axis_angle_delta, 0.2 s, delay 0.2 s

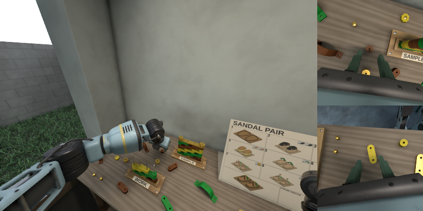R 312 -378 59, -49 -2 -87, -3 100 0, 42. L 644 73 57, 37 -11 -92, -29 -96 -1, 40. Base. Camera 194 15 547, 89 15 -43, 16 -99 0

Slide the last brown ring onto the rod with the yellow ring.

right position: 0.0 0.0 0.0
left position: 1.5 -0.2 -2.9; rotation: 0.09 -0.49 -0.87 0.1
